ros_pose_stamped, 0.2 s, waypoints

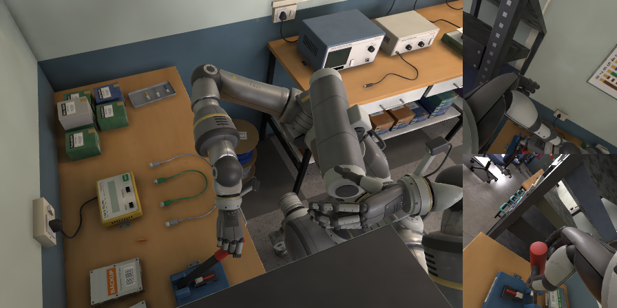R 570 82 208, 16 16 -97, 18 97 19, 17, tips 14 19 91, 14 60 91, 6 37 63, -8 34 56, -18 33 50. L 435 167 547, 54 -79 -30, -83 -55 -8, 81, tips 13 10 103, 18 -89 104, 3 -89 105, -11 -90 102, -24 -88 86. Camera 690 371 1004, -22 -57 -79, -93 36 1
right_pose: {position: {x: 0.5695, y: 0.0823, z: 0.2077}, orientation: {x: 0.096, y: 0.989, z: 0.087, w: 0.071}}
right_gripper: {position: 0.0171}
right_thumb: {thumb_x: 0.0143, thumb_y: 0.0188, thumb_z: 0.0906}
right_index: {index_x: 0.0140, index_y: 0.0602, index_z: 0.0913}
right_middle: {middle_x: 0.0057, middle_y: 0.0367, middle_z: 0.0630}
right_ring: {ring_x: -0.0085, ring_y: 0.0336, ring_z: 0.0557}
right_little: {little_x: -0.0179, little_y: 0.0329, little_z: 0.0501}
left_pose: {position: {x: 0.4354, y: 0.1666, z: 0.5466}, orientation: {x: 0.698, y: -0.401, z: 0.536, w: 0.254}}
left_gripper: {position: 0.0806}
left_thumb: {thumb_x: 0.0126, thumb_y: 0.0103, thumb_z: 0.1033}
left_index: {index_x: 0.0178, index_y: -0.0890, index_z: 0.1043}
left_middle: {middle_x: 0.0033, middle_y: -0.0895, middle_z: 0.1053}
left_ring: {ring_x: -0.0106, ring_y: -0.0901, ring_z: 0.1021}
left_little: {little_x: -0.0236, little_y: -0.0879, little_z: 0.0857}

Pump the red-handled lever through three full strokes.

right_pose: {position: {x: 0.6060, y: 0.0823, z: 0.2385}, orientation: {x: 0.108, y: 0.992, z: 0.066, w: 0.030}}
right_gripper: {position: 0.0163}
right_thumb: {thumb_x: 0.0137, thumb_y: 0.0194, thumb_z: 0.0904}
right_middle: {middle_x: 0.0047, middle_y: 0.0368, middle_z: 0.0622}
right_ring: {ring_x: -0.0085, ring_y: 0.0336, ring_z: 0.0560}
right_little: {little_x: -0.0176, little_y: 0.0329, little_z: 0.0506}
left_pose: {position: {x: 0.4364, y: 0.1667, z: 0.5461}, orientation: {x: 0.698, y: -0.401, z: 0.536, w: 0.254}}
